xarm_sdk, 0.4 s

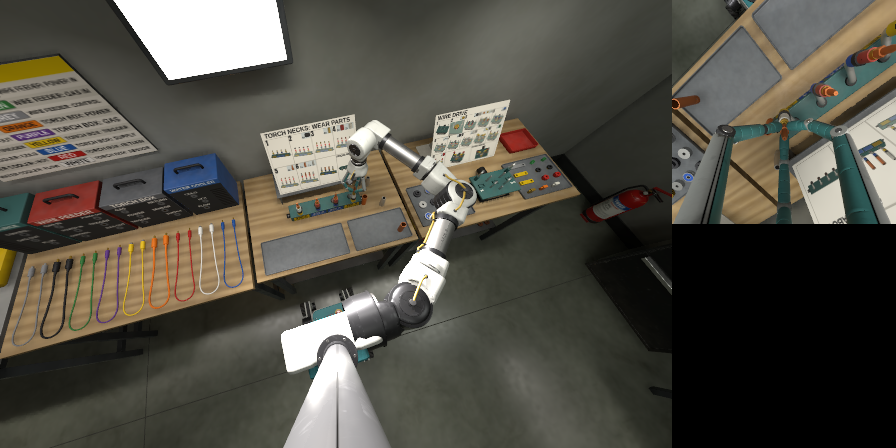R 556 -271 190, 0 0 -100, 94 33 0, 9, tips 0 -10 199, 10 6 199, -10 6 199. Base. Camera 49 -27 1074, 38 -12 -92, -30 -95 0
arm.set_servo_cartesian([555.7, -271.2, 190.5, -179.9, -0.1, 109.4])
arm.set_gripper_position(42)
arm.move_thumb(0.0, -9.6, 198.7)
arm.move_index(9.5, 5.7, 198.7)
arm.move_middle(-9.6, 6.0, 199.0)
base.move(0.0, 0.0, 0.0)

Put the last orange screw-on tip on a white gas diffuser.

arm.set_servo_cartesian([556.3, -271.4, 176.6, -181.7, 1.2, 109.4])
arm.set_gripper_position(0)
arm.move_thumb(0.0, -0.7, 195.7)
arm.move_index(-2.6, -1.0, 194.2)
arm.move_middle(3.7, -1.6, 193.6)
base.move(-0.1, -0.1, 0.0)
